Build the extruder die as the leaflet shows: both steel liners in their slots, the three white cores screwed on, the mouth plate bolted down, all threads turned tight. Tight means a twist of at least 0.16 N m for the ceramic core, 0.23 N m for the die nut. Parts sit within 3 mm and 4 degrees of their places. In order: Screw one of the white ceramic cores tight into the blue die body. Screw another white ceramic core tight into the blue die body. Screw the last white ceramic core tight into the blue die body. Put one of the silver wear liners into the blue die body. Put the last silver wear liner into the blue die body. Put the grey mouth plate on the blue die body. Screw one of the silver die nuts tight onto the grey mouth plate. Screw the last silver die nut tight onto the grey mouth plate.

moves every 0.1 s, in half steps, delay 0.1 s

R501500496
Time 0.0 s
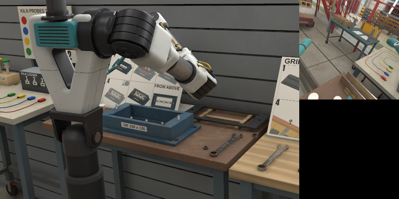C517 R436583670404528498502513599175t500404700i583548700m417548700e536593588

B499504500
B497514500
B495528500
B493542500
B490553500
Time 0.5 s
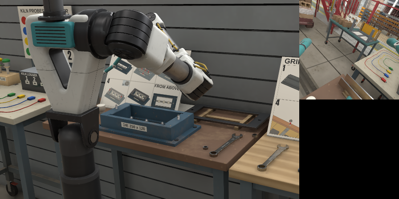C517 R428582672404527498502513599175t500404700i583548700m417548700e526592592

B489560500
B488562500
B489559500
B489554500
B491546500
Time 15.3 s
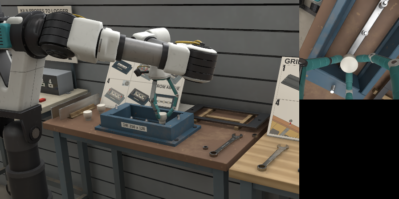C517 R504634630500600500570500571032t500477699i519512699m480511698e530567541

R500502498502638500500
R500502498500638500500e494514513
R500502498500638500500
R500502498500640500500
R500502498500632500500
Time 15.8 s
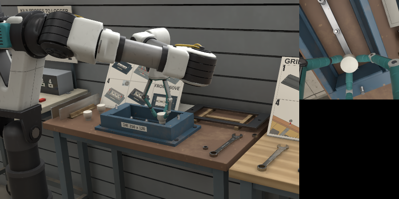C517 R503634630500600500598500482032t500478699i520512699m481512698e529569541

R500502498500596500500
hold
hold
R500502498502506500500i487493496m509492497
hold
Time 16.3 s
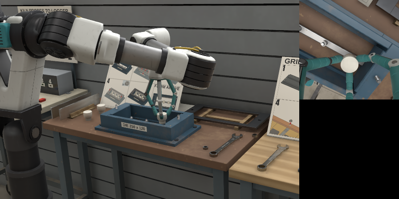C517 R503634630500600500582500443032t500478699i520512699m481512698e529571541

hold
hold
R500502498500494500500t500504499i493496498m505496499
R499502496500484500500t500499500i500499500m501500500
R501502496500448500500i501500500m499500500
R502502498500408500500t500498500i501500500m499501500
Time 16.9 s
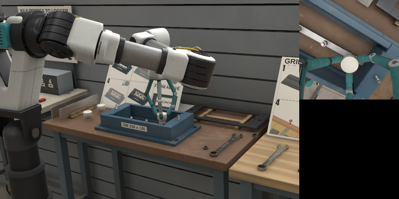C517 R503634630500600500584500446035t500477699i521514699m480512699e529571541

R502502498500378500500t500498500i502500500m498501500e505488513
R502500498500366500500i501500500
R501500496500362500500
R502500498500362500500t500499500i501500500
R502500498500360502500t500498500m499501500
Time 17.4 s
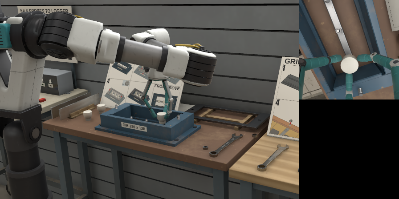C517 R503634630501600500596499528039t500475699i522514699m478513699e530568541

R502500498500360500500t500498501m499501501
R501500496500360500500i501500501m499501501
R499500496500360500500e503488514
R499500496498360500500i501500500
R502500498498360500500
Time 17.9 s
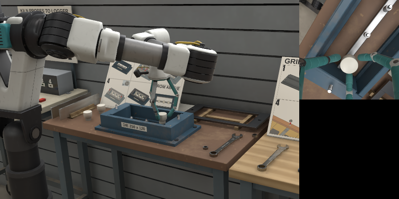C517 R503634630500600500529500596042t500473700i524514700m476514700e531565541

R502500498500362500500
R502500498500362500500
R502500498500360500500
R501500496500360500500
R502500498500360500500e502488512
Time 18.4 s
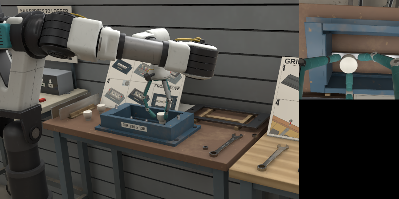C517 R503634631500600500437500577042t500473700i524514699m476514700e531564541

R502500498500360500500
R502500498500360500500
R499500496500360500500
R501500496500362500500
R499500496500362500500
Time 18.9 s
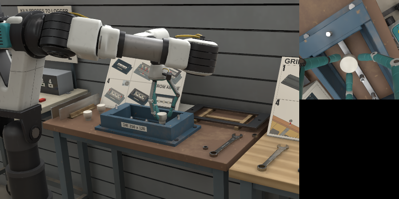C517 R503634631500600500401500490042t500473700i524514699m476514700e532561541

R500500498500360500500
R500500498500360500500
R502500498500360500500e501490516
R502500498500360500500
R502500498500360500500
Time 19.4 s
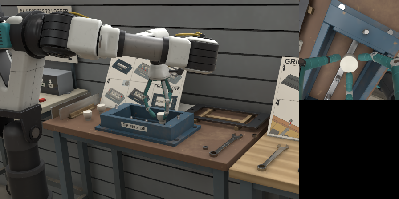C517 R503634631500600500453500411042t500473700i524514699m476514700e532559541

R501500496500368500500
R501500496500404500500
hold
hold
hold
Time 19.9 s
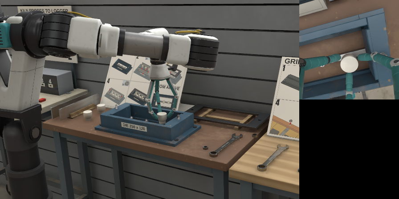C517 R503634630500600500522500403042t500473700i524514699m476514700e532558541

hold
hold
Rt500505500i496498500m504497500
R502500498500504500500
R502500498500514500500t500506500i496498500m504497500
R502500498500530500500t500501500i500499500m501499500
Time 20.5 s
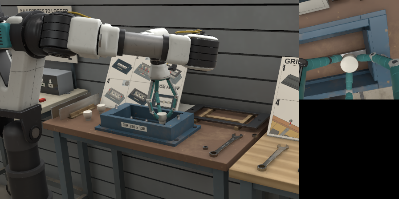C517 R503634631500600500521500402035t500476700i522513699m480512700e532558541

R499500496500566500500t500506498i494496498m507496498
R501500496500600500500t500510496i487493496m512492495
R502500498500624500500t500514496i483492495m515490495
R502500498500634500500t500513496i483493495e498508513
R499500496500636500500i484494495
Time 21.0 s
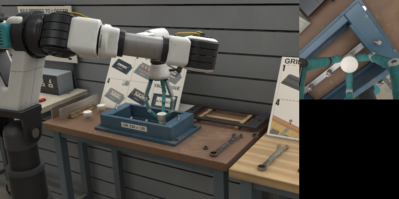C517 R503634631500600500457500410032t500478699i521511699m481511699e532560541

R499500496502638500500
R499500496502638500500
R499500496500638500500
R499500496500638500500
R499500496500638500500e497508517
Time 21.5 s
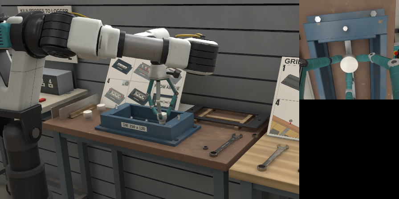C517 R504634631500600500401500485032t500478699i520511699m481511699e531562541

R499500496500638500500
R499500496500638500500
R499500496500638500500
R499500496500638500500
R499500496500638500500
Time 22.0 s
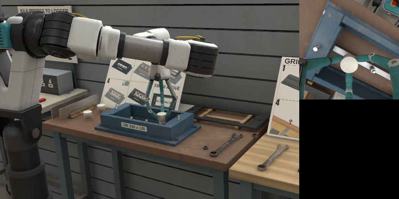C517 R504634630500600500432500573032t500478699i520512699m480511699e531563541

R499500496502638500500
R500500498500638500500e496512513
R498500498500638500500
R500500498500638500500
R500500498500638500500
